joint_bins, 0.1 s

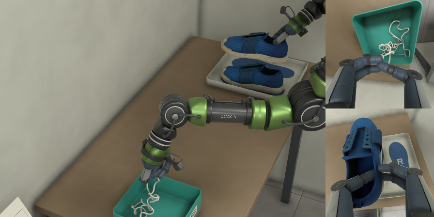R joints 42 -9 102 55 -94 40, 467 -374 198, 64 -2 -77, -5 -100 -2, 1, tips 0 -11 128, 12 5 130, -12 8 131. L joints 28 14 81 -17 -69 -126, 545 456 172, 12 -22 -97, 26 95 -19, 0, tips 0 2 127, 12 -3 130, -12 -3 131. Torso joints 822. Base. Camera 23 1438 1213, 37 -72 -59, -89 -45 -1

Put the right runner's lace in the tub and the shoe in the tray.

128 128 128 128 128 128 0 128 128 128 128 128 128 128 128 128 127 129 116 125 138 133 0 128 128 128 128 128 128 128 128 128 128 128 128 128
